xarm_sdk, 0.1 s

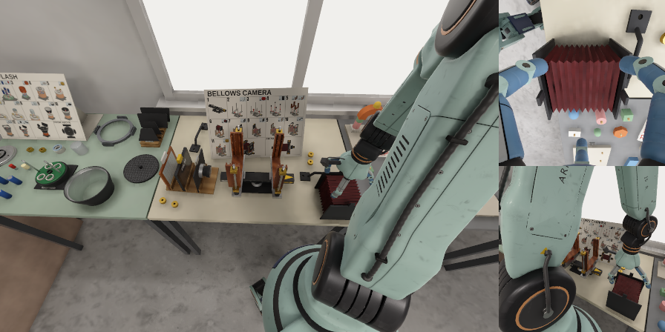R 200 -248 167, 3 4 -100, 52 -85 -2, 127, tips 0 -52 145, 48 28 147, -92 53 132. Base. Camera 33 178 771, 50 -26 -83, -46 -89 0
arm.set_servo_cartesian([199.9, -248.0, 167.0, -179.0, -2.5, 31.2])
arm.set_gripper_position(757)
arm.move_thumb(0.0, -51.6, 145.5)
arm.move_index(48.4, 27.9, 146.8)
arm.move_middle(-92.2, 53.0, 131.6)
base.move(0.0, 0.0, 0.0)

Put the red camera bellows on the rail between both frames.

arm.set_servo_cartesian([200.3, -249.4, 148.0, -178.9, -2.5, 31.2])
arm.set_gripper_position(763)
arm.move_thumb(0.0, -51.5, 145.5)
arm.move_index(48.2, 28.4, 146.7)
arm.move_middle(-94.2, 54.0, 129.6)
base.move(-0.1, 0.2, 0.0)
